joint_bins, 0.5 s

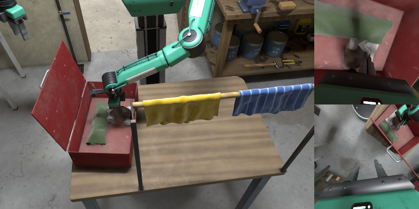R joints 124 101 -98 120 -83 115 -114, 350 -549 465, 0 0 -100, 70 71 0, 47. L joints 68 -18 -110 62 86 -72 -17, 423 -230 61, -16 4 -99, -97 17 16, 3. Torso joints 811. Base. Camera 1287 -159 1091, -63 9 -77, 14 99 0

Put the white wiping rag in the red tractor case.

128 128 128 128 128 128 128 109 119 127 127 121 129 128 122 4 128 128 128 128
